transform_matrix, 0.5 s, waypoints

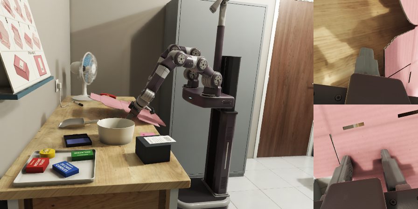R 440 -168 877, 35 17 -92, 94 -1 35, 50. L 586 210 891, 37 -58 -73, -42 -80 43, 0. Base. Camera 756 1656 1281, -22 -95 -20, -97 22 6
right matrix: -0.049 0.936 0.350 0.440 0.986 -0.011 0.167 -0.168 0.160 0.353 -0.922 0.877; gripper: 0.050
left matrix: 0.830 -0.417 0.370 0.586 -0.145 -0.802 -0.579 0.210 0.538 0.427 -0.727 0.891; gripper: 0.000
base: 0.000 0.000 0.000

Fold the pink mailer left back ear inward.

right matrix: -0.045 0.936 0.348 0.439 0.986 -0.014 0.165 -0.168 0.160 0.351 -0.923 0.872
left matrix: 0.835 -0.409 0.369 0.574 -0.143 -0.808 -0.572 0.188 0.532 0.425 -0.733 0.930
